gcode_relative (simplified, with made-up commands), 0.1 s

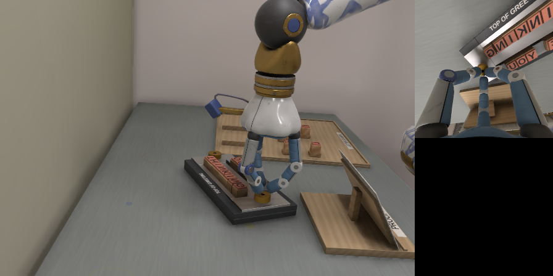R 585 305 57, -1 0 -100, -70 -71 0, 9, tips 0 -13 143, 9 5 143, -11 6 143. Base. Camera 696 946 347, -2 -95 -32, -100 0 6

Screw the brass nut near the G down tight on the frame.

G91 G1 X-0.6 Y0.6 Z0.2 A0.3 B-0.2 C12.3 S30.9
